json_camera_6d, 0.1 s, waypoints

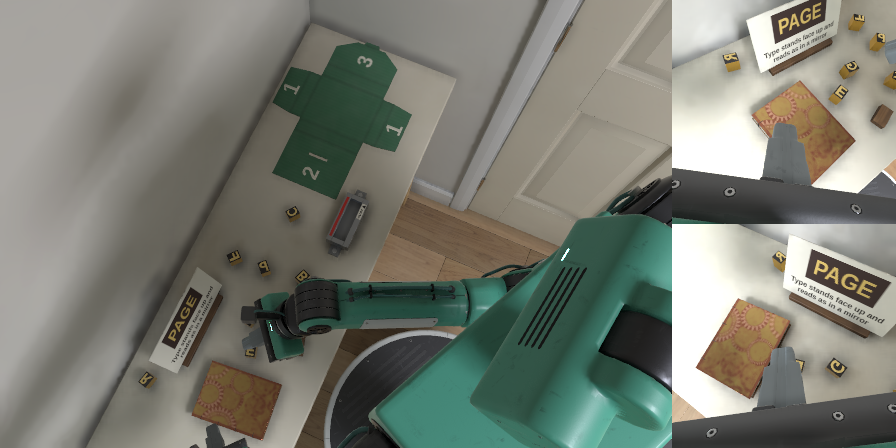R -157 217 1256, -61 40 68, -28 -91 29, 0. L -217 369 1211, -27 -36 89, 92 -38 13, 0. Base. Camera 1419, 0 -30 -95
{"right": {"position": [-0.157, 0.217, 1.256], "rotation": [-0.741, 0.014, -0.671, -0.281, -0.915, 0.290], "gripper": 0.000}, "left": {"position": [-0.217, 0.369, 1.211], "rotation": [-0.293, -0.850, -0.439, 0.916, -0.381, 0.126], "gripper": 0.000}, "base": [0.000, 0.000, 0.000]}

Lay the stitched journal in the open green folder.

{"right": {"position": [-0.157, 0.226, 1.283], "rotation": [-0.742, 0.015, -0.671, -0.281, -0.915, 0.290], "gripper": 0.000}, "left": {"position": [-0.217, 0.379, 1.237], "rotation": [-0.302, -0.846, -0.439, 0.911, -0.392, 0.128], "gripper": 0.000}, "base": [0.000, 0.001, 0.000]}
